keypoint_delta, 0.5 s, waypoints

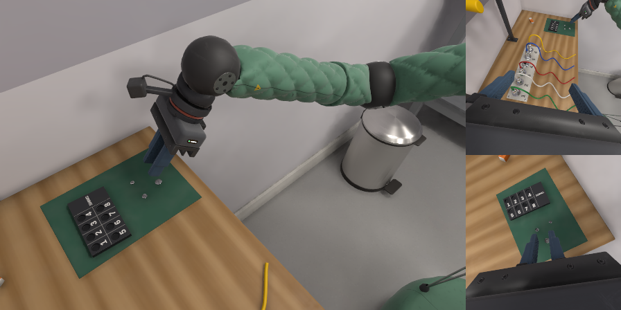R -128 463 367, -50 83 -24, -43 0 90, 22. L 158 266 -156, -56 64 52, 74 11 67, 110. Camera 527, 2 76 64, 100 -3 0

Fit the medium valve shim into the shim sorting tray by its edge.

R466530462520512509520512509 L500500501
